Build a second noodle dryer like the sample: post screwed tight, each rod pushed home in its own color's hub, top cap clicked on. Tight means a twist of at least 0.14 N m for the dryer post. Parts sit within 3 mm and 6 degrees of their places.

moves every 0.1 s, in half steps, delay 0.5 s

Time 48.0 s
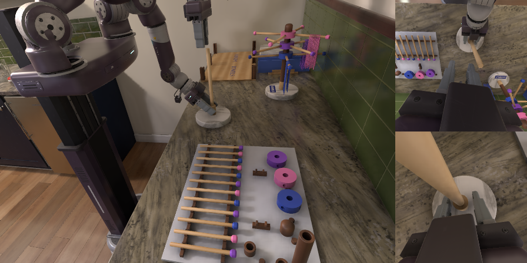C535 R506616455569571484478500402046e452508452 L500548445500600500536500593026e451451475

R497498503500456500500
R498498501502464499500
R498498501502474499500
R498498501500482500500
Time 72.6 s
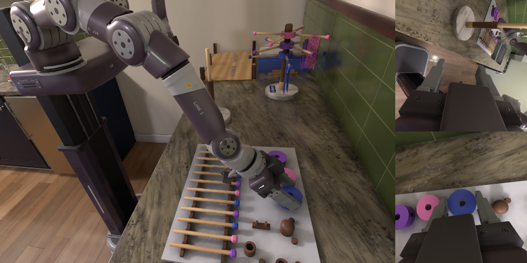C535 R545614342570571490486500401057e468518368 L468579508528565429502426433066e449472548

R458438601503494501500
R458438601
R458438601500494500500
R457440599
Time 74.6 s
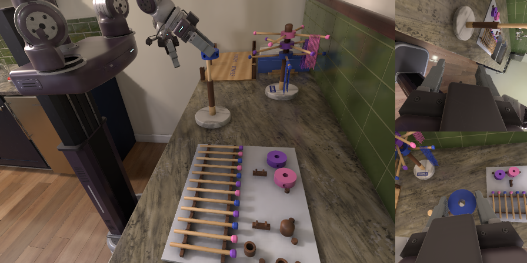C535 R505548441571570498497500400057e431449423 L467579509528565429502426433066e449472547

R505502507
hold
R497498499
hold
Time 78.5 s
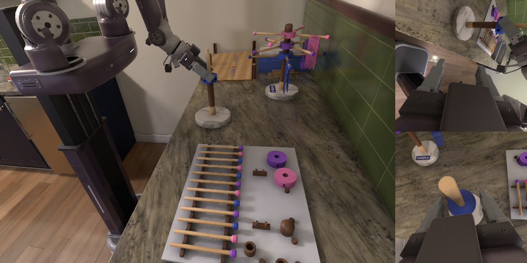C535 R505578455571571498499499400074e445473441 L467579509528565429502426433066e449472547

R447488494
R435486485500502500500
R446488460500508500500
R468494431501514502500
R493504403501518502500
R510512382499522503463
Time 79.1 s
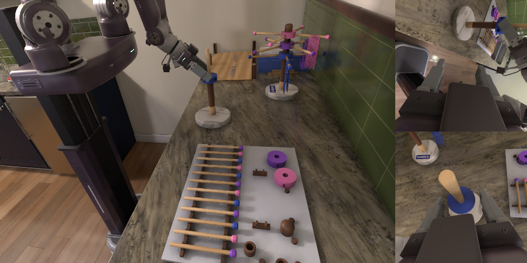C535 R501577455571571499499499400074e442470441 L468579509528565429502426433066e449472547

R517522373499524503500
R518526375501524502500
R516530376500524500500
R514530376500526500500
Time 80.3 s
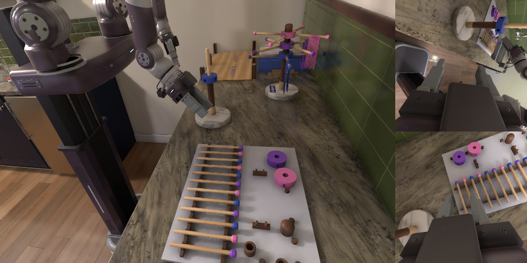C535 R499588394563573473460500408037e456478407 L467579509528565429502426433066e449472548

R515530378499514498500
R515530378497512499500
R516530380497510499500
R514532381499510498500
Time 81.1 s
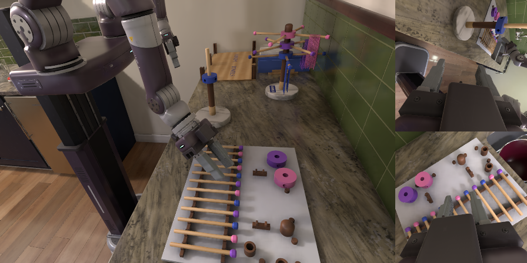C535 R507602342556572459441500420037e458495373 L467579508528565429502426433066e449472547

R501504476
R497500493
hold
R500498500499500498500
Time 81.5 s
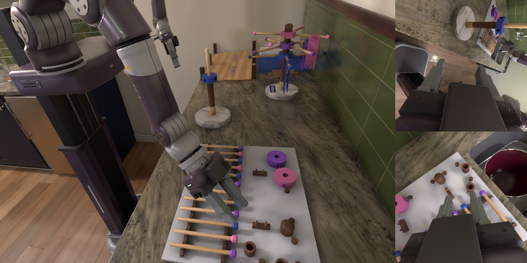C535 R510608319554571456437500423037e456505361 L467579508528565429502426433066e449472548

hold
hold
hold
hold
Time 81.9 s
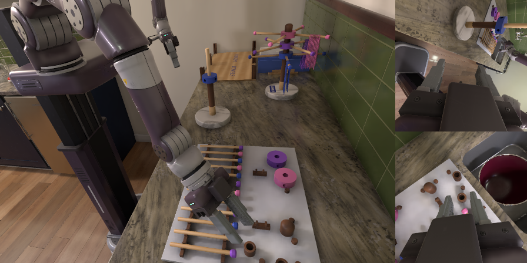C535 R510610314554571455436500423037e456506360 L467579508528565429502426433066e449472548

hold
R497498503
hold
R498498501
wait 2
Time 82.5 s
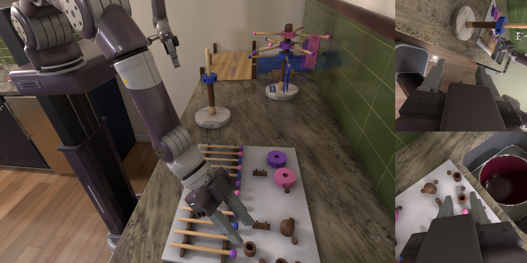C535 R511610314555571455436500423037e456507360 L467579508528565429502426433066e449472547

R503506497
R509518492
R514530487
R516534487
R511532491
R505526496
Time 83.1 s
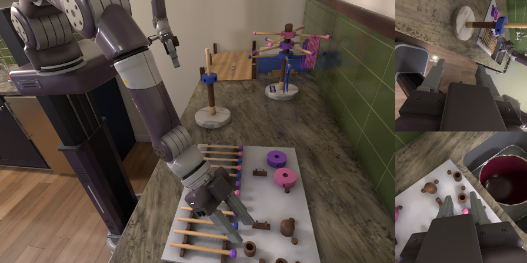C535 R511610314555571455436500423037e456507360 L467579508528565429502426433066e449472548

R501518497
R499510498
hold
hold
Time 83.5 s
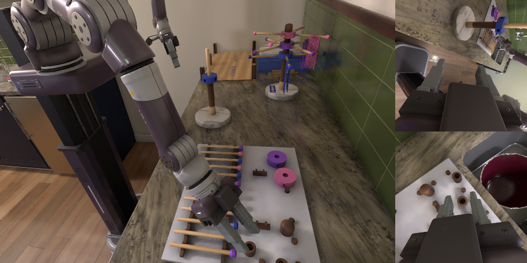C535 R514617312555571455436500423037e457516359 L468579508528565429502426433066e449472547

R498498501500500500481
hold
hold
hold
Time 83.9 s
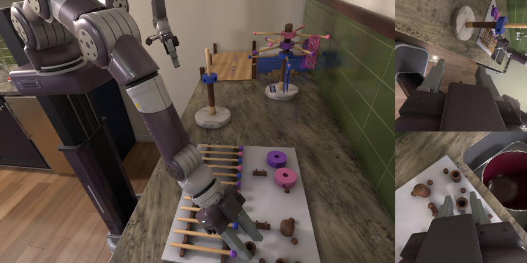C535 R515620311555571455436500423037e457519359 L467579508528565429502426433066e449472548

hold
R498498501500500500490
hold
hold
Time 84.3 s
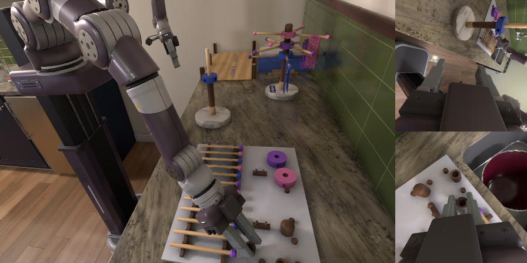C535 R515620311555571455436500423024e457519359 L467579508528565429502426433066e449472548

R498484501
R497468503
R496450517500498500500
R495438535500494500500
R492434562500490500500
R491438585500486500500
R491442600500482500500
R491446606500480500500
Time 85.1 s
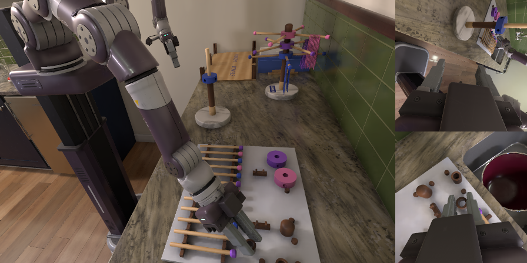C535 R515616312555571455437500423024e457513360 L467579508528565429502426433066e449472548

R488444610500478500500
R487444608502478499500
R487446608502478499500
R488446610502476499500
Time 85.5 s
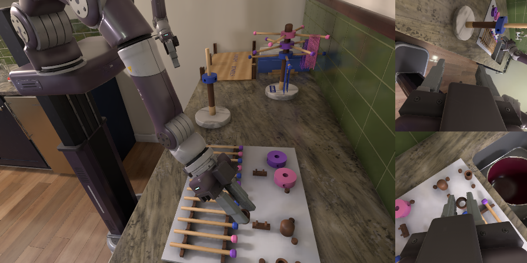C535 R513603326558570459443500418024e457497367 L467579508528565429502426433066e449472548

R490444609500474500500
R489444611501472502500
R489444611503472501500
R488444610502470499500
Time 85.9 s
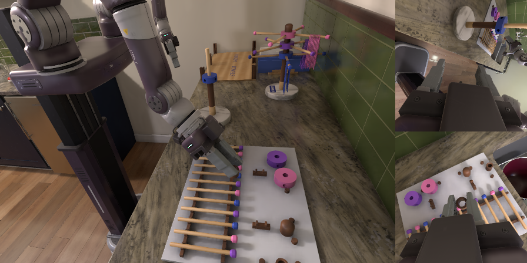C535 R511591349564570468456500410024e455483379 L467579508528565429502426433066e449472547

R486446610502468499500
R486444610502468499500
R487444612502468499500
R487444612502468499500
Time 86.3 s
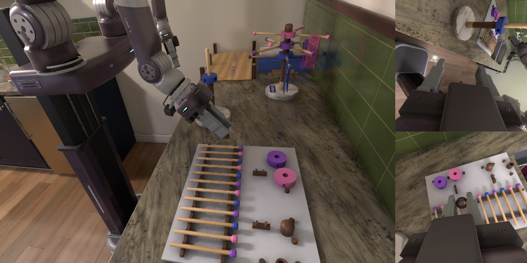C535 R509579373568571480473499404024e450471391 L468579508528565429502426433066e449472547

R487444612502466499500
R486444610501466502500
R485442611501466502500
R485442611503466501500
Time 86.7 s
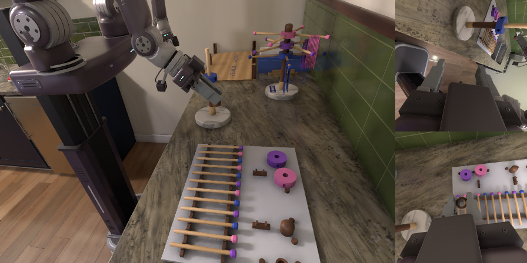C535 R506567396571570495494499400024e442460402 L467579509528565429502426433066e449472547

R486446608502468499500
R488452603502470499500
R494464594503474501500
R502478580503482501500
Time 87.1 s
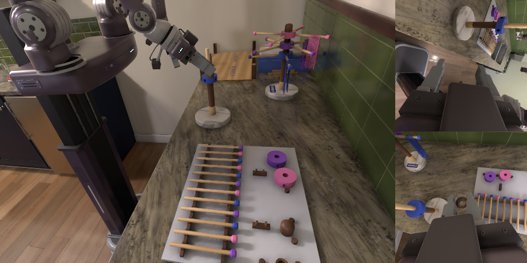C535 R504556420570571511517499401024e432452410 L467579509528565429502426433066e449472547

R509494561502490499500
R513504546502494499500
R511506530
R508504518
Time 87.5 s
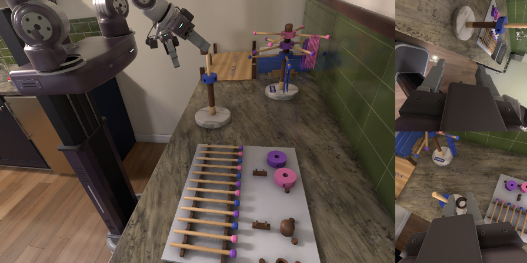C535 R501545442566570526537499407024e426448414 L467579509528565429502426433066e449472547

R503502507
hold
hold
hold
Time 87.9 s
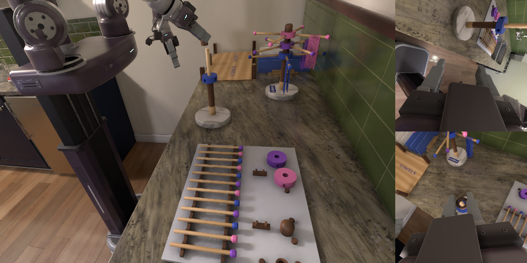C535 R504545454564571531544500410024e429449418 L467579509528565429502426433066e449472547

hold
R498498496
R498498494
hold
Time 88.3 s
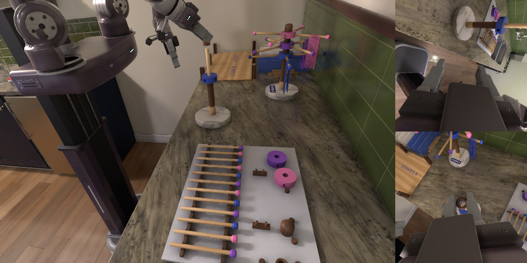C535 R504545456564570531544500410024e430450419 L467579509528565429502426433066e449472547

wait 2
R499502498
R499506498501500502500
R499510498502500504500
R499510498503500503500
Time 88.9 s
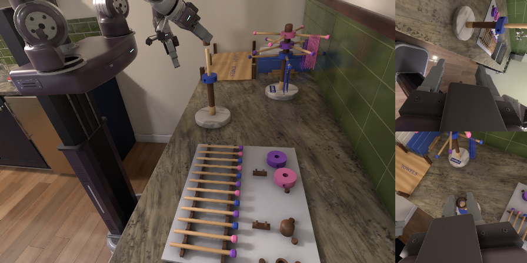C535 R504545455564570531544500410024e429450419 L467579509528565429502426433066e449472547

R499510498
R499510498
R499510498
R497506497
R497502497
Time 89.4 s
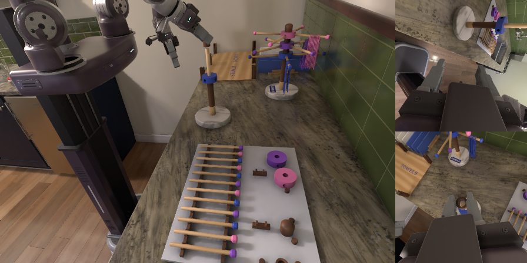C535 R505547455562571532544502410024e431451419 L467579509528565429502426433066e449472547

hold
hold
R499502498
R499522498
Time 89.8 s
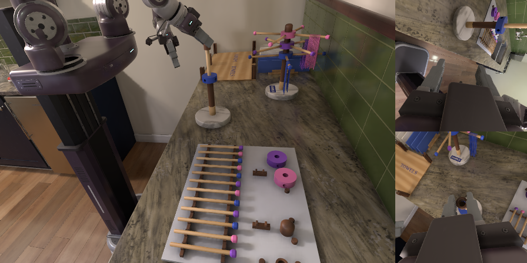C535 R505550456562571532544502410024e433452420 L467579509528565429502426433066e449472547

R499546498
R498568496
R498578496
R498574496
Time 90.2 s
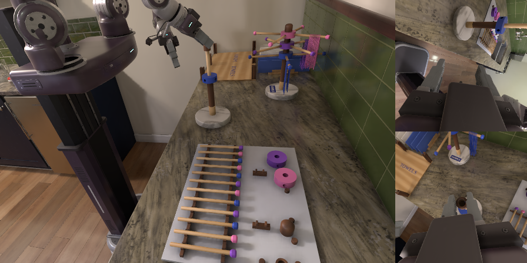C535 R505550456562571532544502410024e433452420 L467579509528565429502426433066e449472547

R498562496
R498540496
R498522496
hold
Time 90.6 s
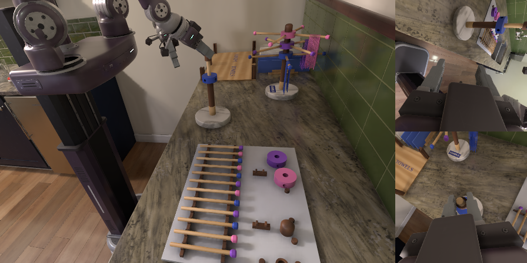C535 R505563456562571532544502410024e441460424 L467579509528565429502426433066e449472547

R498502496500500500517
hold
hold
hold
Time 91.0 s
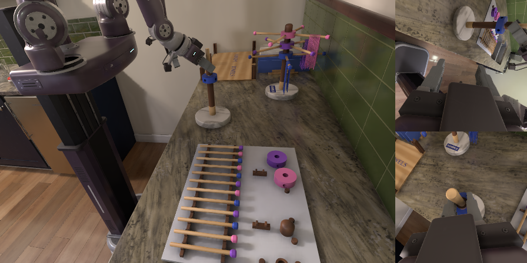C535 R505573456562571533544503410024e446467426 L467579509528565429502426433066e449472547

hold
hold
hold
R483494492
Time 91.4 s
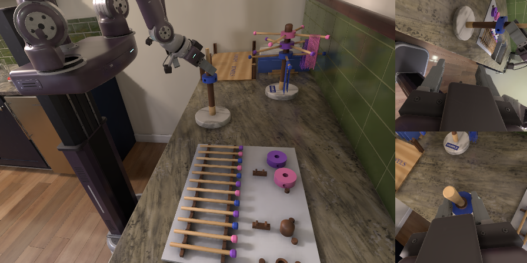C535 R505573455562571533544503410041e446468426 L467579509528565429502426433066e449472547

R470490480500502500500
R461492460500506500500
R461500439500510500500
R477516416499518498500
R499532400497526499500
R520542394498528501500
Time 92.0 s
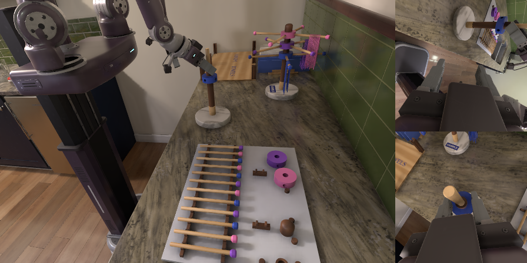C535 R503573455562571532544503410041e445466425 L468579509528565429502426433066e449472547

R533546394500528500527
R545548398499528498500
R554548403497526499500
R564548410497524499500
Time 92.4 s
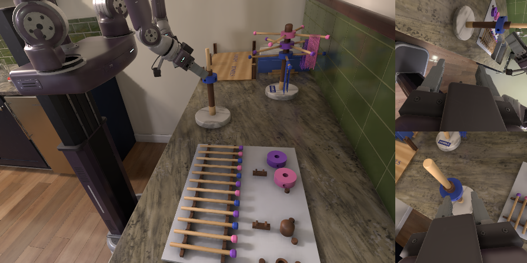C535 R497574440565571526535502406041e445467419 L467579509528565429502426433066e449472547

R570548415497522499500
R574548418497520499500e551556463 Le499500498
R579548420499520498500
R580548422499520498500
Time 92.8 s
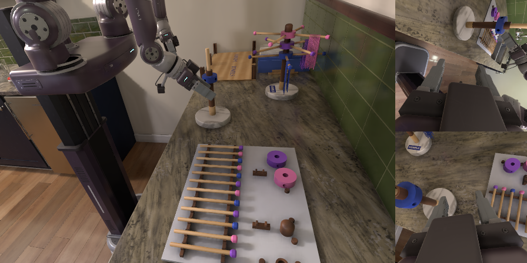C535 R505585419569571513516502401068e455477409 L467579509528565429502426433066e449472547

R577548421497520499500
R572544424498518501500
R568540430500516500500
R551530447499512498500
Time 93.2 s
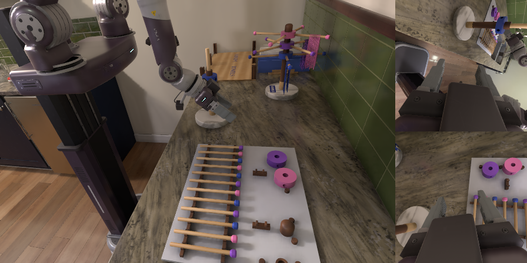C535 R521595402570571502501501400068e465489401 L467579509528565429502426433066e449472547

R533520464499510498500
R514506483
hold
hold
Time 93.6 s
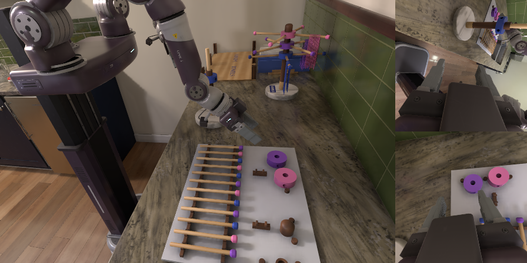C535 R538606386570571492488501401068e471503394 L468579509528565429502426433066e449472547

hold
R505508496
R513520494
R517530495
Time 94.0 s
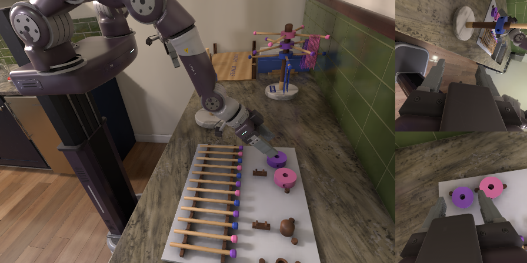C535 R544609380570571488483501402068e472507393 L468579508528565429502426433066e449472547

R520534496
R514534496
R507526497
R502518499
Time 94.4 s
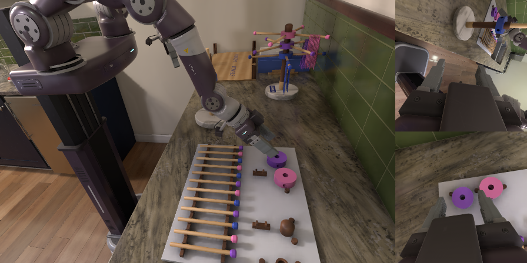C535 R545611380570571488483500402068e473510392 L467579509528565429502426433066e449472547

R500510500
R497504499
hold
hold
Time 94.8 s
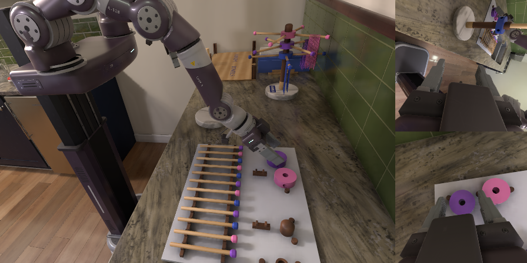C535 R549618379570571488483500402068e474518392 L468579509528565429502426433066e449472547

R497498499500500500483
hold
hold
hold
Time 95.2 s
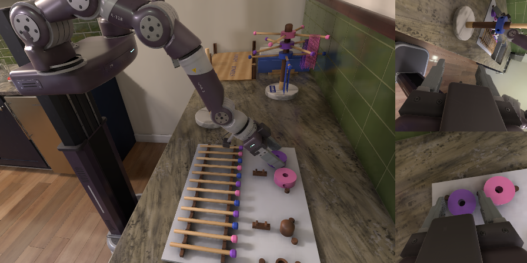C535 R550620379570571488483500402068e474520392 L467579509528565429502426433066e449472547

hold
R499498498500500500490
hold
hold
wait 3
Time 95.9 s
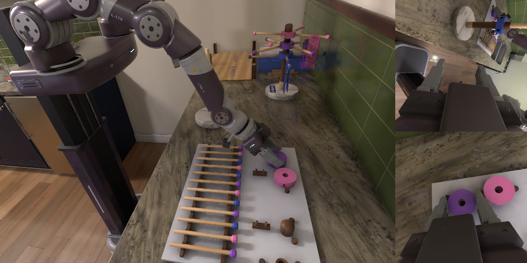C535 R550620379570571488483500402057e474520392 L467579509528565429502426433066e449472547

R496498502
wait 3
R497484499
R497468499
R491446508500496500500
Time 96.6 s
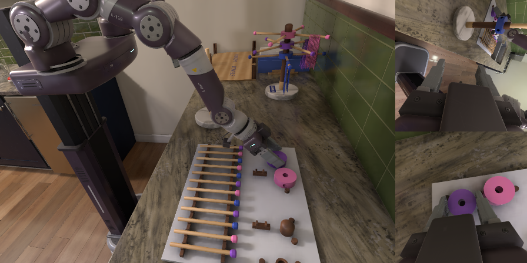C535 R550620379570571488483500402057e474520393 L467579509528565429502426433066e449472547

R483430522500492500500
R473420538500488500500
R464420553501484502500
R456416565501480502500
R453416568501478502500
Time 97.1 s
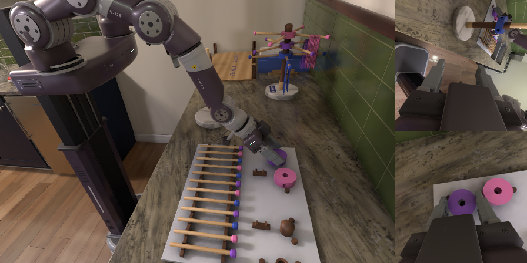C535 R549616379570571488483500401057e473514393 L468579508528565429502426433066e449472547

R452418571501478502500
R452416571500476500500
R452418571500474500500
R452416571503474501500
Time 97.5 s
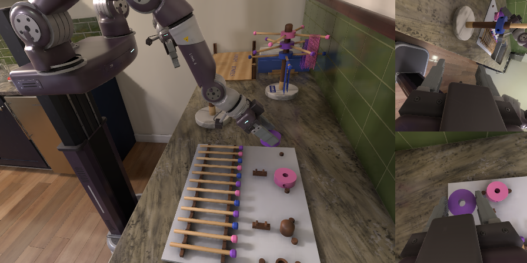C535 R543599389570571495492500400057e469494397 L467579509528565429502426433066e449472547

R452418571503474501500
R452418571500474500500
R450416571500472500500
R450416571503472501500
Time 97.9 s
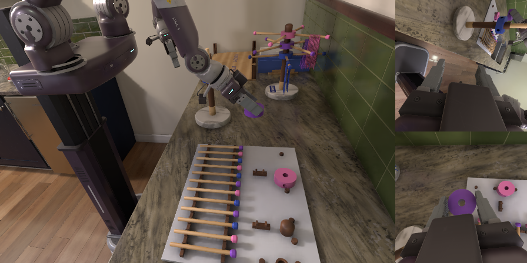C535 R533581404570571506509499400057e460476402 L467579509528565429502426433066e449472547

R449418570503472501500
R448420572502470499500
R445434576502468499500
R443452581500468500500
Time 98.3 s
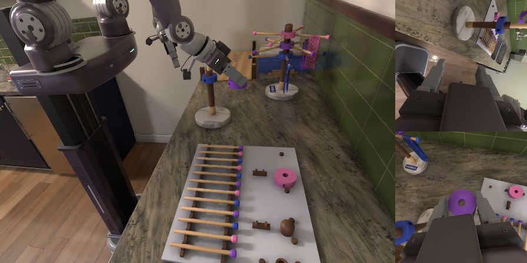C535 R523564419568571518527499404057e448461407 L467579509528565429502426433066e449472547

R451476580500470500500
R464496572503476501500
R482508560503486501500
R496514545
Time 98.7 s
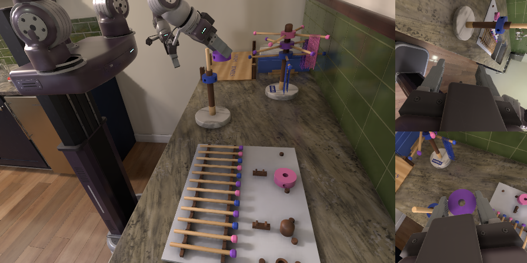C535 R512547434563571532546499411057e435448410 L467579509528565429502426433066e449472547

R501512528
R500506515
R498502505
R496500502
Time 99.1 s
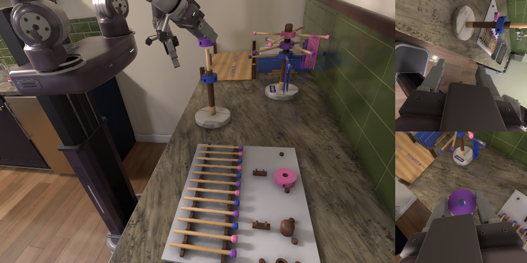C535 R503543450556571543561499421057e432447414 L467579509528565429502426433066e449472547

hold
hold
R499498498
R499502498
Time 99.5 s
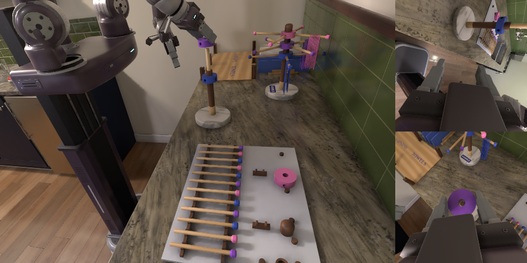C535 R504546456555571544562500422057e434449417 L468579509528565429502426433066e449472547

R499506498
R499510498
R499510498
R499510498
R497510497
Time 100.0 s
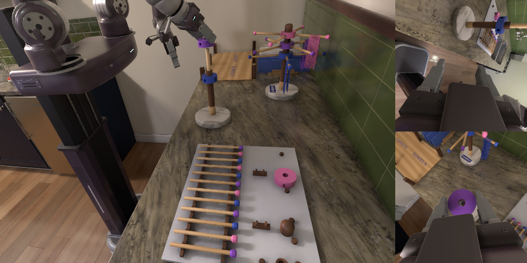C535 R504546456556571544562500422057e434449417 L467579509528565429502426433066e449472547

R497506497
hold
hold
R497518499
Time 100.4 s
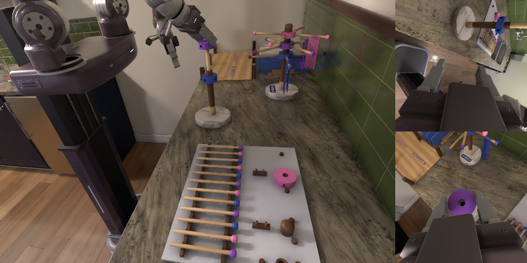C535 R504548456556571544562500422057e436450417 L467579509528565429502426433066e449472547

R497538499
R499556498
R498562496
R498558496
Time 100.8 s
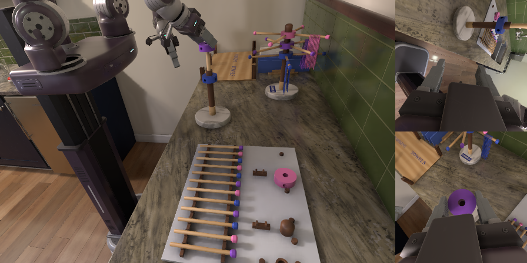C535 R504549456556571544562500422057e436451417 L467579509528565429502426433066e449472547

R497544497
R497528497
R497514497
hold
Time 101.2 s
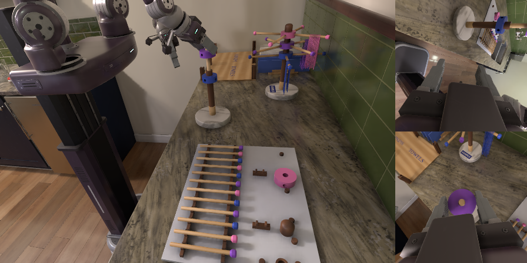C535 R504559456555571544562500422057e443458420 L467579509528565429502426433066e449472547

R497500497500500500517
hold
R497498499
hold
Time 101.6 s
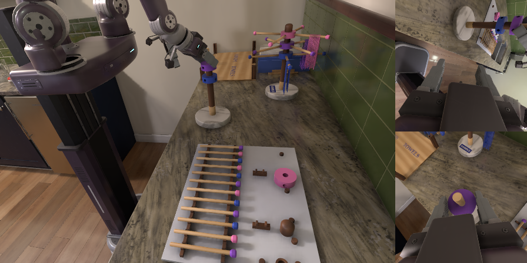C535 R504567456555571544562500422057e446463421 L467579509528565429502426433066e449472547

hold
hold
R489496489
R479494481
